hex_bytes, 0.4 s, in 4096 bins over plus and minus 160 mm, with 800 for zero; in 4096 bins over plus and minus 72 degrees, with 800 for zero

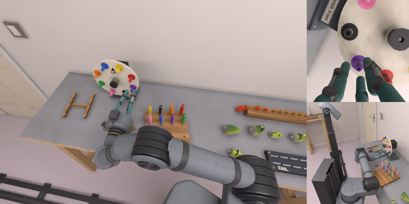R -107 538 459, 17 2 98, -93 -32 17, 29. Base. Camera 668, 0 79 61, 100 0 0

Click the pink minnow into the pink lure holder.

7D57666288AF9FF7FFC69800800800
